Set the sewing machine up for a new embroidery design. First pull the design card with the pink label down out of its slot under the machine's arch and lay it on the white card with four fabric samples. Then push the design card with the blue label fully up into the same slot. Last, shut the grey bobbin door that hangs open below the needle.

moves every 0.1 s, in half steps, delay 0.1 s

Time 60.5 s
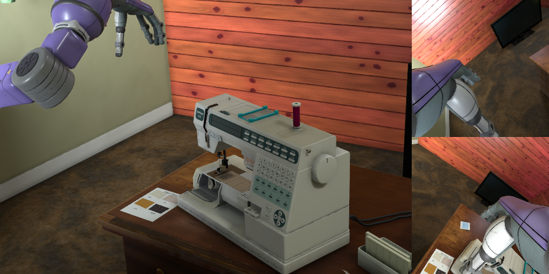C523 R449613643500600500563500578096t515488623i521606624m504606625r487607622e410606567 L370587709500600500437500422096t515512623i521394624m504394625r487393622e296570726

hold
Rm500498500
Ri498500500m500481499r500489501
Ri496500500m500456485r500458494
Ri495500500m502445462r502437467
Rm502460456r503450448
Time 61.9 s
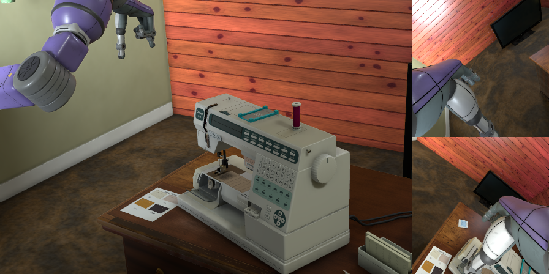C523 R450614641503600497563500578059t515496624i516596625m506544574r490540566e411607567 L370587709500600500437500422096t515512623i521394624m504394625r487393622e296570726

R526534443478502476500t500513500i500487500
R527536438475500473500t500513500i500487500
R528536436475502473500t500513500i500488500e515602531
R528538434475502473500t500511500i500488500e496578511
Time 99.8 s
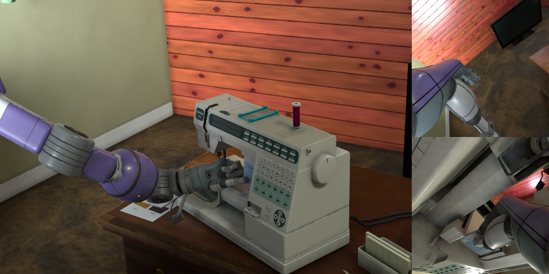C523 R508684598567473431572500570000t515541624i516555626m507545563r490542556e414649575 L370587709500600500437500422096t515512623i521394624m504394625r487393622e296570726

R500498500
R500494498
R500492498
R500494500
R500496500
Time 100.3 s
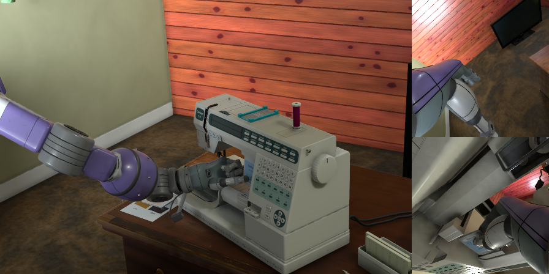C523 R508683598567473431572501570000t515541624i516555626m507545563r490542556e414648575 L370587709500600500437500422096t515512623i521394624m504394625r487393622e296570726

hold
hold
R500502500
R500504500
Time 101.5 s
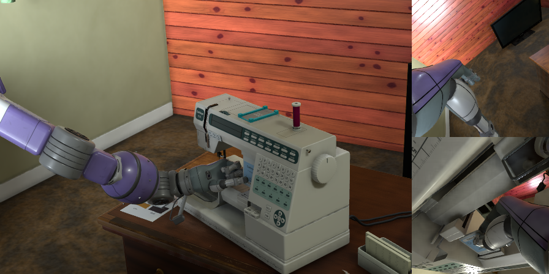C523 R508683598565470430573501568000t515541624i516555626m507545563r490542556e414650576 L370587709500600500437500422096t515512623i521394624m504394625r487393622e296570726

R502496500
R500494500
R500492500
hold
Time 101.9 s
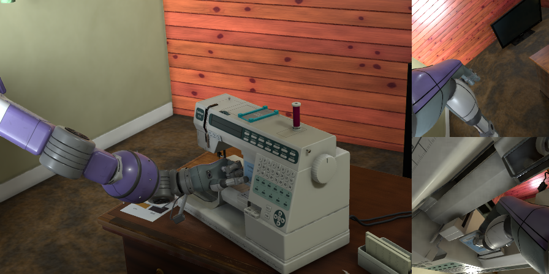C523 R508683598565470430574501568000t516541624i516555626m507545563r490542556e414650576 L370587709500600500437500422096t515512623i521394624m504394625r487393622e296570726

hold
hold
R500500500
R498504500
R498506500
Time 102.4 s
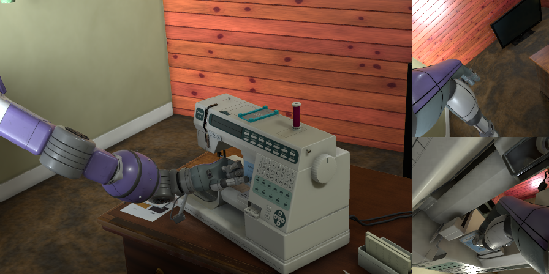C523 R508683597565469430574501568000t516541625i516555626m507545563r490542556e414650576 L370587709500600500437500422096t515512623i521394624m504394625r487393622e296570726

R498506499500498500500
hold
hold
R500500500
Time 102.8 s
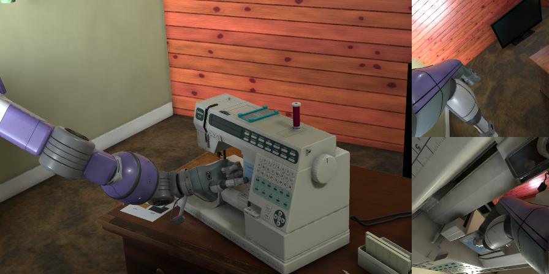C523 R508684597565469431573501568000t515541624i516555626m507545563r490542556e414651576 L370587709500600500437500422096t515512623i521394624m504394625r487393622e296570726

hold
hold
R500498500502500501500
R500498502502502501500
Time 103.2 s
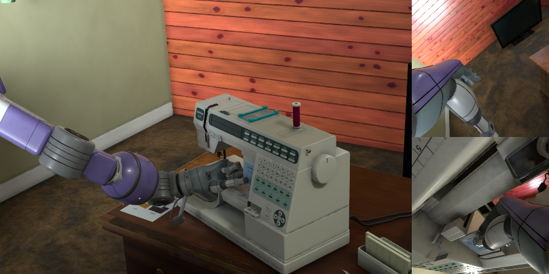C523 R508684597565469431573501568000t515541624i516555626m507545563r490542556e414651576 L370587709500600500437500422096t515512623i521394624m504394625r487393622e296570726

hold
hold
hold
R502498500
hold
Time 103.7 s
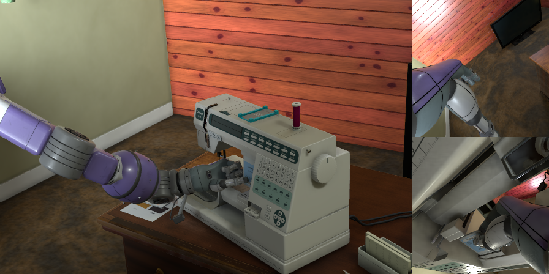C523 R508683598565470430574501568000t515541624i516555626m507545563r490542556e414651576 L370587709500600500437500422096t515512623i521394624m504394625r487393622e296570726

R500496498
R500494498
R500494500
hold
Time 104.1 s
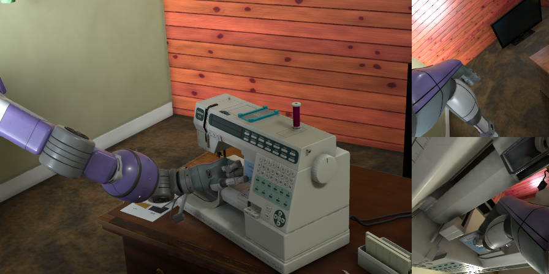C523 R508683597565470430574501568000t515541624i516555626m507545563r490542556e414650576 L370587709500600500437500422096t515512623i521394624m504394625r487393622e296570726

hold
hold
R500494500500498498500
R502488501
R502484501498498499500
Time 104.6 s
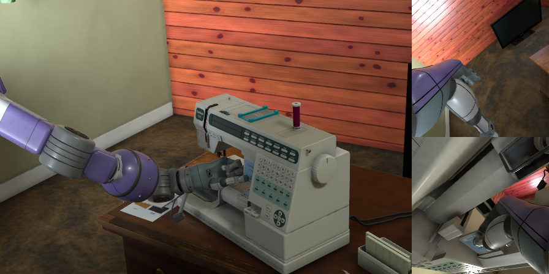C523 R508682598565470430573501568000t515541624i516555626m507545563r490542556e414649576 L370587709500600500437500422096t515512623i521394624m504394625r487393622e296570726

R502480501497496497500
R502480500
R502482500497498497500
R500488500
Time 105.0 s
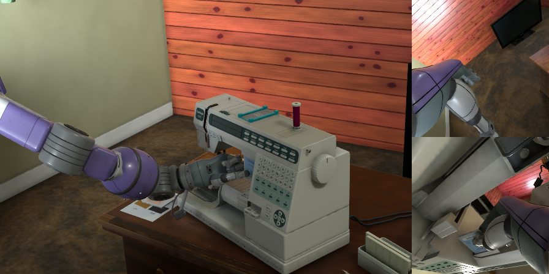C523 R509679598566468432572501570000t516541625i516555626m507545563r490542556e414647575 L370587709500600500437500422096t515512623i521394624m504394625r487393622e296570726

hold
hold
hold
R500490500500498498500t502521491i504480491m500500502r500500501
R500482500497498495500t504535481i507466480
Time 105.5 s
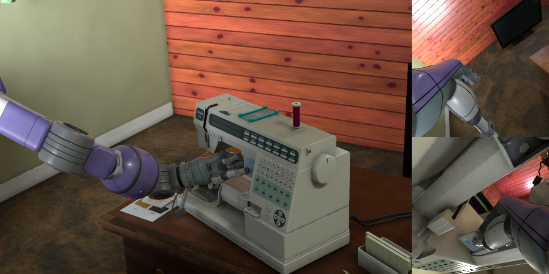C523 R509677598566467433571500570000t516541625i516555626m507545563r490542556e414647575 L370587709500600500437500422096t515512623i521394624m504394625r487393622e296570726

R500478498495498495500t506543472i510459471m500500501
R500476500495498495500r500501500
R500478500m500500499r500501499
R502480500
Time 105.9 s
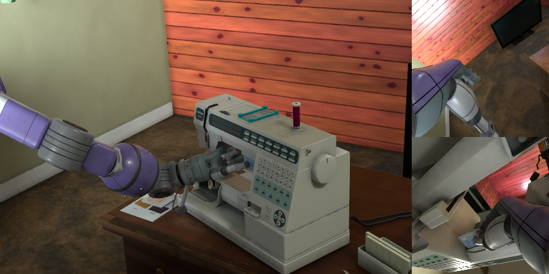C523 R509673598566462435570500571000t516543624i516555625m507545564r490543557e414645574 L370587709500600500437500422096t515512623i521394624m504394625r487393622e296570726

R502484500t505541473m500500499
R500486500
R500488500
hold
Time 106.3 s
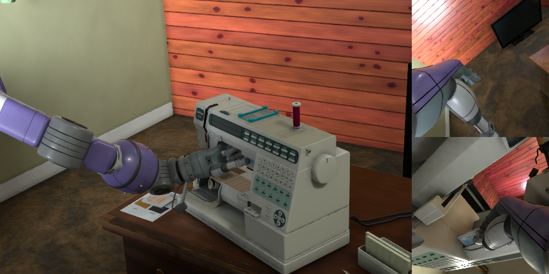C523 R509672598566463435570501571000t517543624i516555625m507545563r490543556e414643573 L371587709500600500437500422096t515512623i521394624m504394625r487393622e296570726

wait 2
R500494500
R500498500t503535480i508463477m500500499r500500499
R500500500t501528486i506470484
Rt500521491i504477489m500501498r500501499
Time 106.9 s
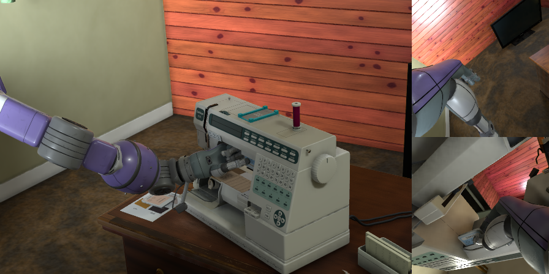C523 R509672598566462435570500571000t517543624i516555625m507545563r490543556e414643573 L371587709500600500437500422096t515512623i521394624m504394625r487393622e296570726

R500502500t499513495i503485494
R500506500t499510496i502488495m499500500
Rt498508497i500490496m500500501r500499500
Rt498507498i499492497m500499501r500499501
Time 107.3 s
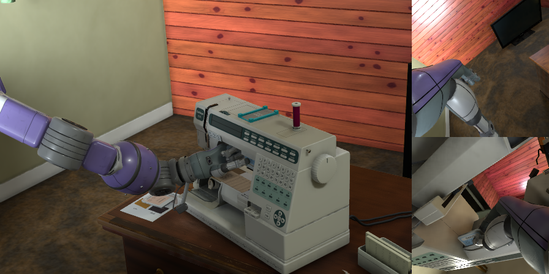C523 R509672598566462435570500571000t516541624i518555626m506546561r490544555e414644573 L370587709500600500437500422096t515512623i521394624m504394625r487393622e296570726

Rt499506498i501494498m500499502
Rt500506498m500499503r500499502
R498504500t500504499i501496499m500500502
Rt500501500i500498500m500500499r500500499
R500502500t500499500i499500500
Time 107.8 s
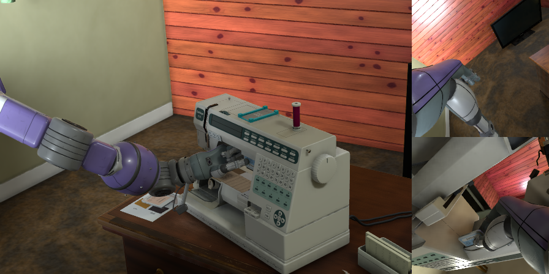C523 R509672598566462435570500571000t515540624i517556626m506544564r490542557e414644573 L370587709500600500437500422096t515512623i521394624m504394625r487393622e296570726

Rt500499500i499501500m500500498
R500500500t501498499i500502499
Rt501498500i500502500
Rt500493500i499505500m500500502r500500502
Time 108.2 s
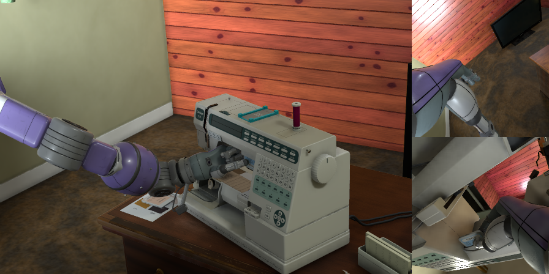C523 R509673598566462435570500571000t515538624i516557625m507545562r490543555e414644573 L370587709500600500437500422096t515512623i521394624m504394625r487393622e296570726

Rt500493500i499505500m500499505r500499505
Rt500495500m500499504r500498508
Rm500499507r500498507
Rm500500504r500499505
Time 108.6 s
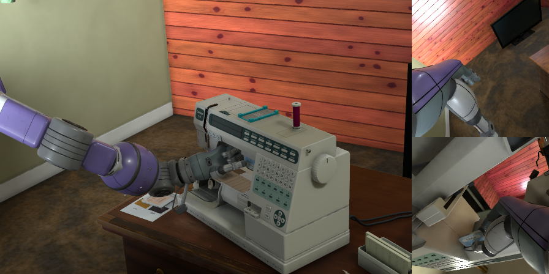C523 R509673598566462435570500571006t515531624i515562625m507544567r490541562e414644573 L370587709500600500437500422096t515512623i521394624m504394625r487393622e296570726

Rm500501504
Rm500500502r500500502
R500510500502500501500m500500502
R500522500505500505500m499500502
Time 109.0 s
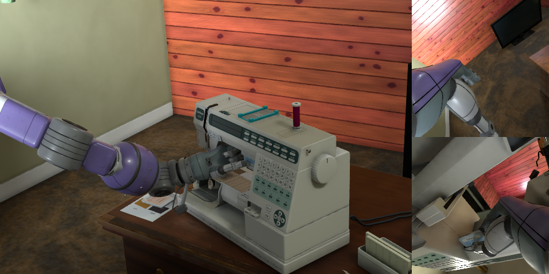C523 R509673598566462435570500571007t515531625i515563625m507544572r490540566e414644573 L370587709500600500437500422096t515512623i521394624m504394625r487393622e296570726

R493532497508500508500m499500502
R484534491509500510500
R459522475507498511500m500500501
R436506455507494511500
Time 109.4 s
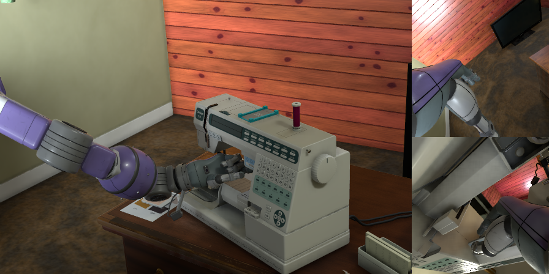C523 R506680597568470433570501571007t515531625i515563625m506543574r490540566e414645573 L370587709500600500437500422096t515512623i521394624m504394625r487393622e296570726

R421502451508490515500
R418504457506486517500
R433510478506484519500
R445518501509480522500
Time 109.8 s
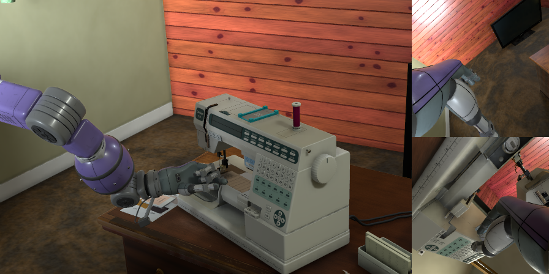C523 R490681588577482439563505578007t515531625i515563625m506543574r490540566e413626567 L370587709500600500437500422096t515512623i521394624m504394625r487393622e296570726

R457526516510476524500
R465528525509474522500e495470497
R470528530507474523500
R470528532508474525500
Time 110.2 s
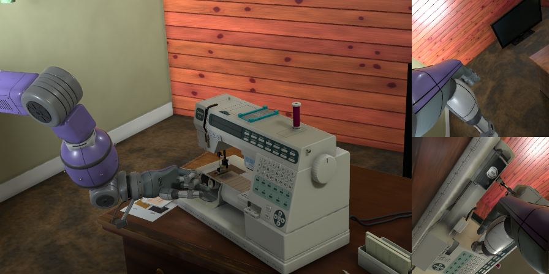C523 R482687593589500453546508588007t515531625i515563625m506543574r490540566e413616567 L370587709500600500437500422096t515512623i521394624m504394625r487393622e296570726

R470528530508474525500
R472526529510474524500
R472526531510474524500
R472528531508474525500
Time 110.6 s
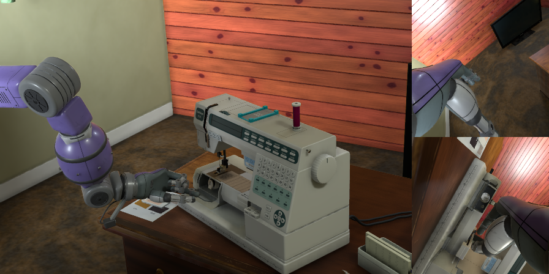C523 R476694600594520472526509596007t515531625i515563625m506543574r490540566e413611568 L370587709500600500437500422096t515512623i521394624m504394625r487393622e296570726

R474528529507474523500
R474528529510474524500
R474528531510474524500
R474526531508474525500
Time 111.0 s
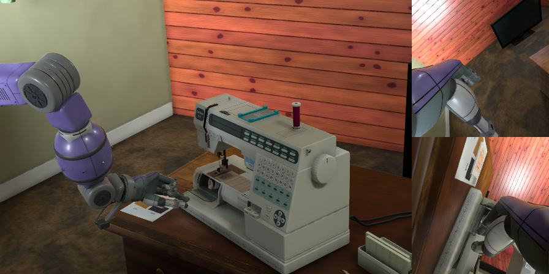C523 R470701608592538493506505600007t515531625i515563625m506543574r490540566e412609568 L370587709500600500437500422096t515512623i521394624m504394625r487393622e296570726

R479524523507478521500
R485518516506484515500
R490510511
R497502505500498502500
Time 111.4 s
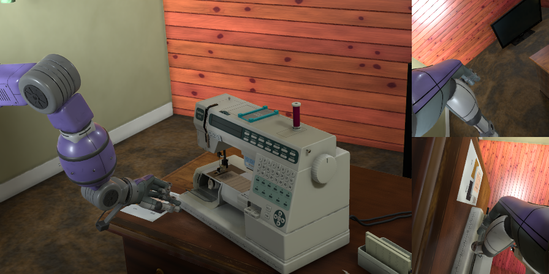C523 R465706613586550508491500600007t515531625i515563625m506543574r490540566e413609568 L370587709500600500437500422096t515512623i521394624m504394625r487393622e296570726

hold
hold
R512502506t500503500i500498500
R522506513t500506500i500495500
R528506522i501495500
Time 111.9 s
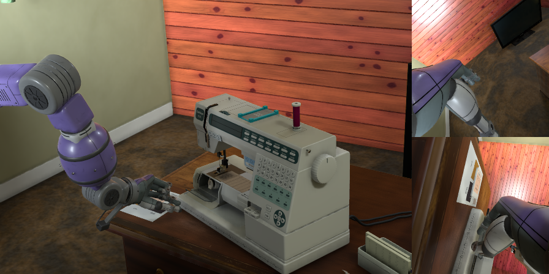C523 R466706614586550508491500600006t515532625i515562625m506543574r490540566e413610568 L370587709500600500437500422096t515512623i521394624m504394625r487393622e296570726

R533506525t500505500i501494500
R532504523t500505500i501495500
R527502518t500505500i500495500
R517492512i500495500
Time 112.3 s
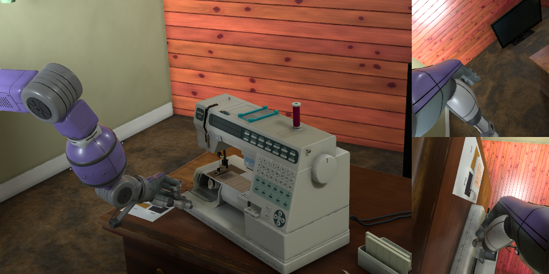C523 R473708619586550508491500600000t515538625i516556626m506543574r490540566e413614568 L370587709500600500437500422096t515512623i521394624m504394625r487393622e296570726

R511484510t501512496i502487496m500500499r500500499
R506478507t503528487i505472486m500500497r500500497
R505474503t503529487i505473486
R507474504t501510497i501492497m500500497r500500497
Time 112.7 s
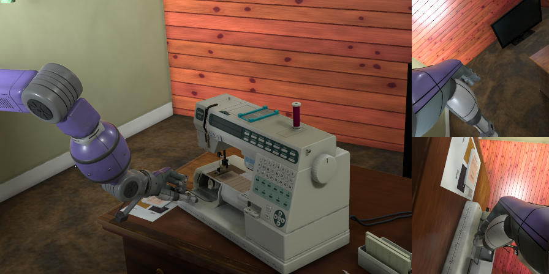C523 R475705621586550508491500600000t514541625i517550625m506544573r490541565e413613568 L370587709500600500437500422096t515512623i521394624m504394625r487393622e296570726

R512476509t503517493i503485493m500500497r500500497
R517480512t502507497i501494498m500500497
R519484512t501504498i501497499m500500497r500500497
R517490512t501503498m500500497r500501497
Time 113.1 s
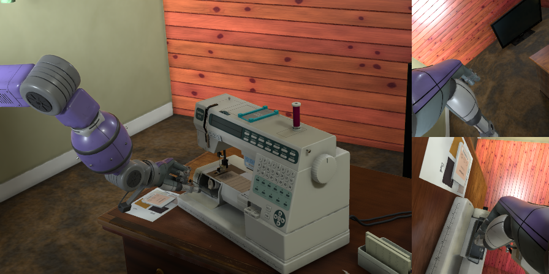C523 R478700622586550508491500600000t514542624i517551625m506544569r490541561e413610568 L370587709500600500437500422096t515512623i521394624m504394625r487393622e296570726

R517494512i501497499m500501498r500501498
R515498511i501497499m500501500r500501500
R512500509m500500501r500500501
Rr500500502
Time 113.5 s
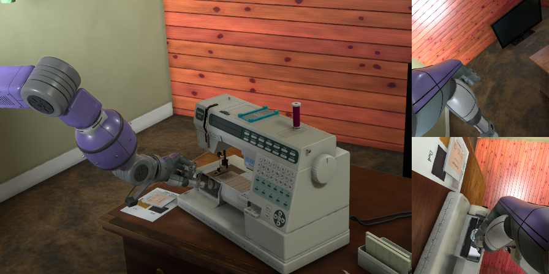C523 R482698625586550508491500600000t514541624i517552626m506544566r490542558e413611568 L370587709500600500437500422096t515512623i521394624m504394625r487393622e296570726

Rm500500501
Rm500500501
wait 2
R502500501t501504499
R505500503
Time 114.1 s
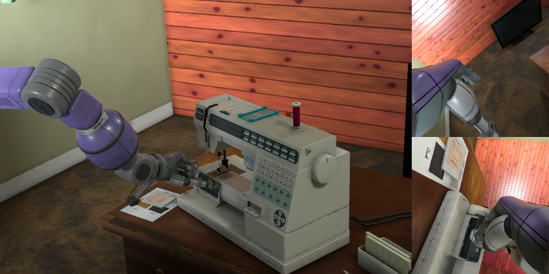C523 R482698626586550508491500600000t514541624i518551626m506544568r490542560e413612568 L370587709500600500437500422096t515512623i521394624m504394625r487393622e296570726

R507500504
R507500504t501504498i501499499
hold
Rt501504498
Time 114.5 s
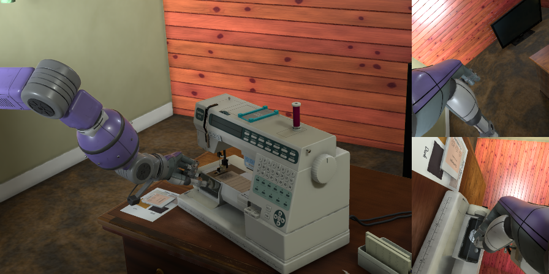C523 R483698626586550508491500600000t514540624i518550625m506544568r490542560e413612568 L370587709500600500437500422096t515512623i521394624m504394625r487393622e296570726

hold
hold
R494500493t500503499i500501501
R482498484t500496500i499507502m500500502r500499501
R463494472t500482501i498519502m500500504r500499504
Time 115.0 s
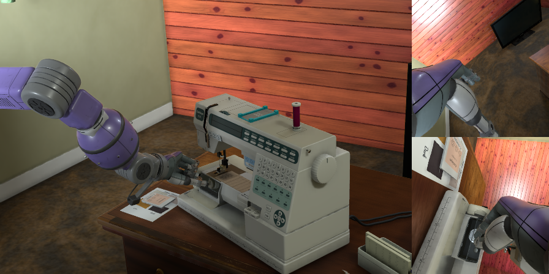C523 R482698626586550508491500600000t514540623i519552625m506544568r490542560e413611568 L370587709500600500437500422096t515512623i521394624m504394625r487393622e296570726

R448490463t500474501i497526501m500500505r500499505
R443478458i498521499m500500504
R443468456r500500502
R443458458i499503499
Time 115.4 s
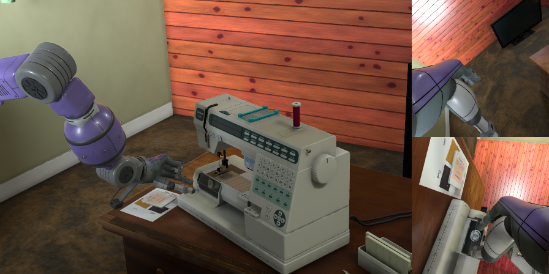C523 R472695618586550508491500600027t514518624i516576627m506544573r490540565e411602569 L370587709500600500437500422096t515512623i521394624m504394625r487393622e296570726

R446456461t501500500
R460466470i500499500
R475478481i500499500
R488490491i500499500
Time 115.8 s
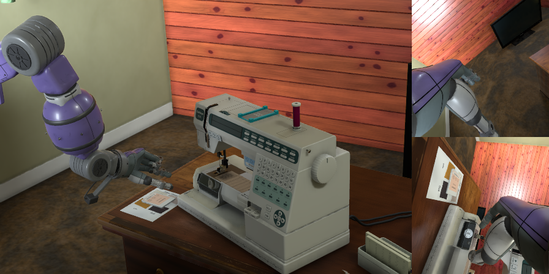C523 R461687610586550508491500600031t514515624i515579626m506544574r490540566e407589571 L370587709500600500437500422096t515512623i521394624m504394625r487393622e296570726

hold
Rt500501501i499499500
hold
Rt500501500
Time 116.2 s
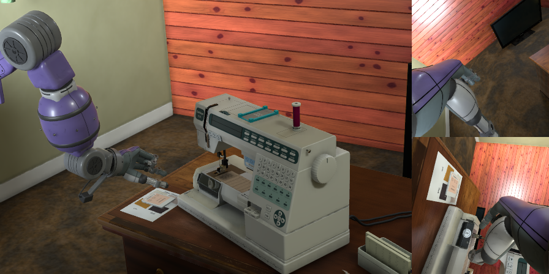C523 R459685609586550508491500600030t515515624i515578626m506544574r490540566e406587572 L370587709500600500437500422096t515512623i521394624m504394625r487393622e296570726

Ri500499500
hold
hold
hold
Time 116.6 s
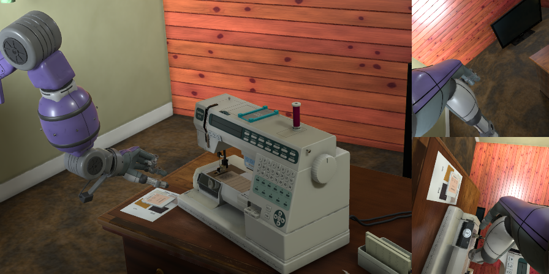C523 R459685609586550508491500600029t515516624i515577626m506544574r490540566e406587572 L370587709500600500437500422096t515512623i521394624m504394625r487393622e296570726

hold
hold
hold
hold
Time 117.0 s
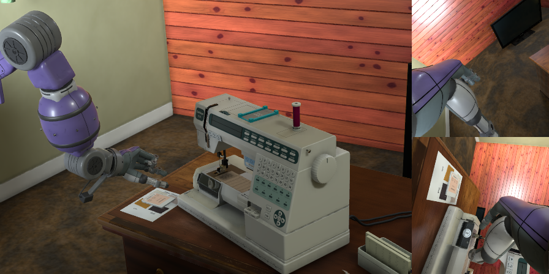C523 R459685609586550508491500600029t515516624i515577626m506544574r490540566e406587572 L370587709500600500437500422096t515512623i521394624m504394625r487393622e296570726

done
